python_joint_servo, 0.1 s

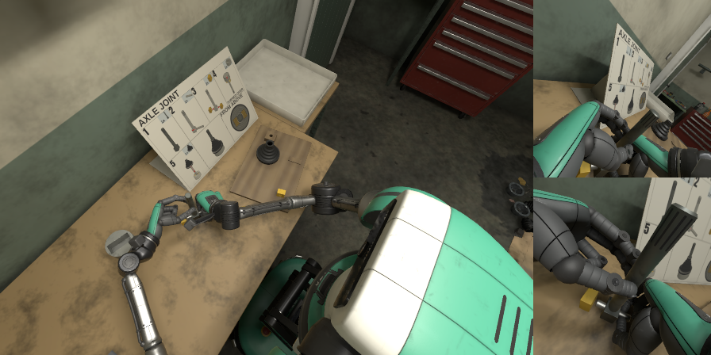R joints 43 12 -54 100 1 -91 83, 527 21 2, 12 23 -97, 91 -42 2, 1, tips 18 35 106, 18 57 108, 7 44 63, -10 42 56, -22 41 51. L joints 42 35 -36 83 116 -54 5, 537 45 99, -37 -88 -29, -92 40 -3, 12, tips 16 -31 124, 24 -59 125, 7 -59 126, -10 -43 56, -22 -42 51. Torso joints 241. Base. Camera 225 170 867, 23 -41 -88, -77 -63 9
right.servo_j([0.756, 0.213, -0.947, 1.753, 0.021, -1.594, 1.450])
right.gripper.move(0.001)
right.move_thumb(0.018, 0.035, 0.106)
right.move_index(0.018, 0.057, 0.108)
right.move_middle(0.007, 0.044, 0.063)
right.move_ring(-0.010, 0.042, 0.056)
right.move_little(-0.022, 0.041, 0.051)
left.servo_j([0.729, 0.616, -0.625, 1.449, 2.030, -0.935, 0.081])
left.gripper.move(0.012)
left.move_thumb(0.016, -0.031, 0.124)
left.move_index(0.024, -0.059, 0.125)
left.move_middle(0.007, -0.059, 0.126)
left.move_ring(-0.010, -0.043, 0.056)
left.move_little(-0.022, -0.042, 0.051)
torso.move(0.241)
base.move(0.000, 0.000, 0.000)

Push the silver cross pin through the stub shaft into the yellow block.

right.servo_j([0.759, 0.209, -0.948, 1.746, 0.022, -1.589, 1.447])
right.gripper.move(0.000)
right.move_thumb(0.018, 0.040, 0.104)
right.move_index(0.019, 0.051, 0.105)
right.move_ring(-0.011, 0.042, 0.056)
right.move_little(-0.021, 0.042, 0.051)
left.servo_j([0.728, 0.616, -0.623, 1.448, 2.030, -0.934, 0.081])
left.gripper.move(0.000)
left.move_thumb(0.017, -0.051, 0.117)
left.move_index(0.022, -0.049, 0.121)
left.move_middle(0.006, -0.050, 0.122)
left.move_ring(-0.011, -0.042, 0.057)
